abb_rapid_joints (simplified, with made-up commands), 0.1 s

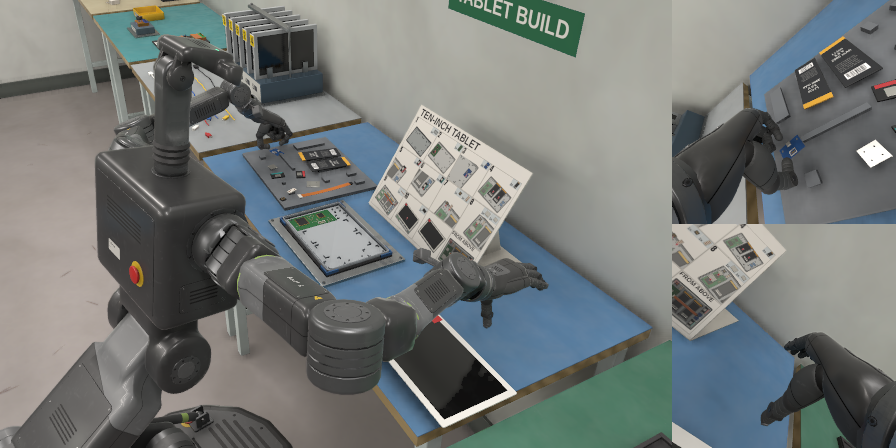R joints 51 108 -53 121 -138 25 -121, 474 -479 106, 41 -8 -91, 91 -4 42, 96, tips 15 -12 123, 21 106 124, 4 106 125, -13 107 122, -28 104 102. L joints 65 63 -42 77 74 -64 -4, 600 470 23, 0 0 -100, -99 15 0, 17, tips 17 -24 106, 17 -69 107, 6 -43 74, -10 -41 65, -22 -39 59. Torso joints 175. Base. Camera -371 -975 878, 54 64 -55, 77 -64 1
T_ROB_R: MoveAbsJ [51.1,108.0,-52.6,121.0,-138.0,24.6,-120.6], v10, fine, tool0;
T_ROB_R: g_MoveTo 96.0;
T_ROB_R: Set_thumb [15.0,-12.1,123.1];
T_ROB_R: Set_index [21.1,105.7,124.2];
T_ROB_R: Set_middle [3.9,106.3,125.3];
T_ROB_R: Set_ring [-12.5,106.7,121.6];
T_ROB_R: Set_little [-28.1,104.4,102.2];
T_ROB_L: MoveAbsJ [64.9,63.0,-42.0,76.5,73.6,-64.4,-3.9], v10, fine, tool0;
T_ROB_L: g_MoveTo 16.9;
T_ROB_L: Set_thumb [17.1,-24.4,106.4];
T_ROB_L: Set_index [17.3,-69.3,107.3];
T_ROB_L: Set_middle [6.0,-43.5,73.9];
T_ROB_L: Set_ring [-10.2,-40.7,65.4];
T_ROB_L: Set_little [-21.6,-38.8,59.5];
Set_torso [175.5];
Set_base [0.0,0.0,0.0];

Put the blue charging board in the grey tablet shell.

T_ROB_R: Set_thumb [14.9,-12.0,123.1];
T_ROB_L: MoveAbsJ [64.3,62.1,-42.2,75.8,73.4,-63.4,-4.6], v80, fine, tool0;
T_ROB_L: g_MoveTo 17.2;
T_ROB_L: Set_thumb [17.0,-24.4,106.3];
T_ROB_L: Set_index [17.3,-69.3,107.2];
T_ROB_L: Set_middle [5.8,-43.7,73.8];
T_ROB_L: Set_ring [-10.2,-40.7,65.5];
T_ROB_L: Set_little [-21.3,-38.8,59.5];
